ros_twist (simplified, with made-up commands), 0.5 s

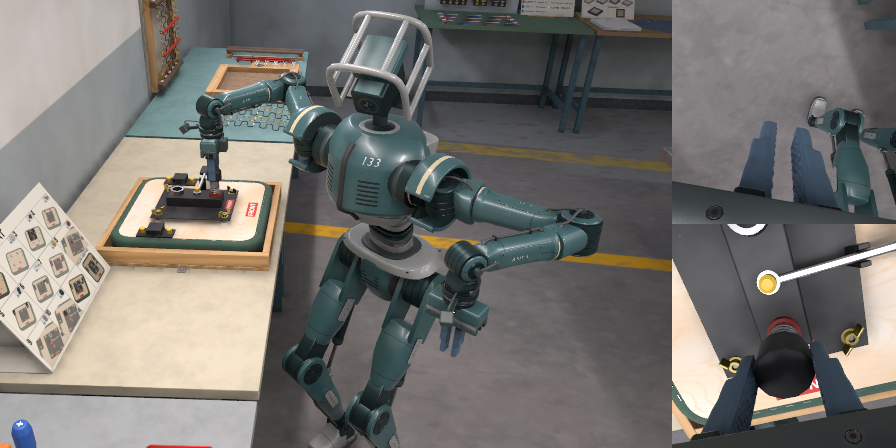R 185 -501 189, 0 0 -100, -73 -68 0, 42. L 295 453 186, -1 -1 -100, 11 -99 1, 14. Base. Camera 1181 964 1030, -63 -60 -50, -71 71 4

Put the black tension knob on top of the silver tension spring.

right_twist: {linear: {x: 0.002, y: -0.001, z: 0.004}, angular: {x: 0.00, y: 0.00, z: -0.01}}
right_gripper: {position: 0.053}
left_twist: {linear: {x: 0.000, y: 0.000, z: 0.000}, angular: {x: 0.00, y: 0.00, z: 0.00}}
left_gripper: {position: 0.014}
cmd_vel: {linear: {x: 0.000, y: 0.000}, angular: {z: 0.000}}
